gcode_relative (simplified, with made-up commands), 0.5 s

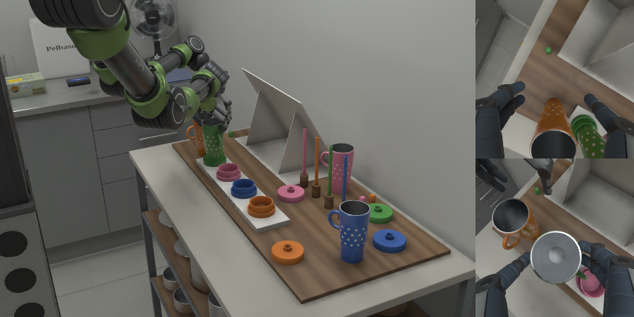R 507 348 1064, 37 34 -87, 67 -74 0, 68, tips 0 -42 145, 12 43 146, -12 43 146. L 583 495 1042, 15 7 -99, 42 -91 0, 91, tips 0 55 146, 12 -53 147, -12 -54 147. Base. Camera -38 -1155 1698, 35 83 -43, 91 -40 -4

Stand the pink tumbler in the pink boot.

T1 G91 G1 X-0.2 Y-6.6 Z38.3 A0.0 B0.0 C0.0 S87.2
T1 M100 (thumb) 0.0 -10.4 0.0
T1 M100 (index) 0.0 7.8 0.2
T1 M100 (middle) 0.0 8.0 0.0
T2 G91 G1 X2.7 Y-5.1 Z39.4 A0.6 B-1.3 C-1.5 S91.5
